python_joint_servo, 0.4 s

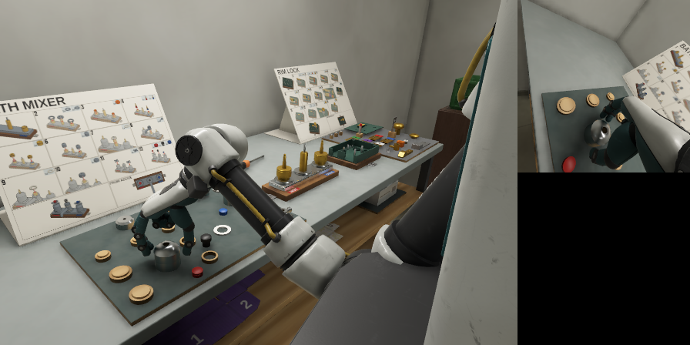R joints 19 -5 106 12 -90 -25, 506 -158 45, -1 0 -100, 88 47 -1, 57, tips 15 11 124, 24 83 125, 7 83 125, -10 40 66, -22 39 60. Torso joints 352. Base. Camera 79 219 434, 48 -78 -39, -85 -53 2
arm.servo_j([0.327, -0.085, 1.859, 0.202, -1.576, -0.428])
arm.gripper.move(0.057)
arm.move_thumb(0.015, 0.011, 0.124)
arm.move_index(0.024, 0.083, 0.125)
arm.move_middle(0.007, 0.083, 0.125)
arm.move_ring(-0.010, 0.040, 0.066)
arm.move_little(-0.022, 0.039, 0.060)
torso.move(0.352)
base.move(0.000, 0.000, 0.000)

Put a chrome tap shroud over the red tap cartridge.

arm.servo_j([0.317, -0.085, 1.847, 0.202, -1.553, -0.434])
arm.gripper.move(0.055)
arm.move_thumb(0.015, 0.014, 0.124)
arm.move_index(0.024, 0.080, 0.125)
arm.move_middle(0.007, 0.080, 0.125)
arm.move_little(-0.021, 0.039, 0.060)
